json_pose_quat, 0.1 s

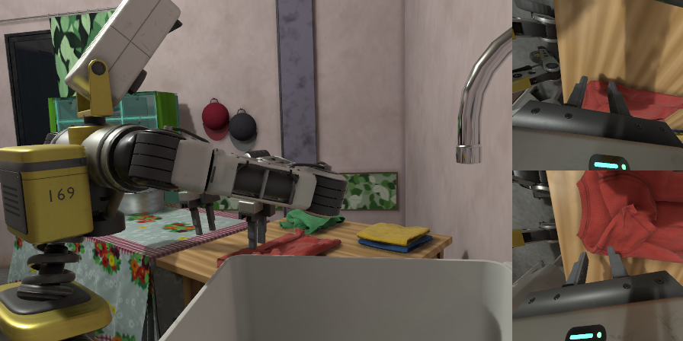R 404 -79 87, 3 9 -100, 96 28 5, 36. L 391 122 92, 5 -13 -99, 100 -1 5, 37. Base. Camera -324 -832 400, 69 71 -12, 71 -70 -5
{"right": {"position": [0.404, -0.079, 0.087], "rotation": [0.017, -0.599, -0.799, -0.046], "gripper": 0.036}, "left": {"position": [0.391, 0.122, 0.092], "rotation": [0.064, 0.711, 0.700, -0.028], "gripper": 0.037}, "base": [0.000, 0.000, 0.000]}

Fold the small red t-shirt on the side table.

{"right": {"position": [0.397, -0.088, 0.087], "rotation": [0.019, -0.656, -0.753, -0.052]}, "left": {"position": [0.391, 0.110, 0.089], "rotation": [0.059, 0.714, 0.697, -0.028]}}
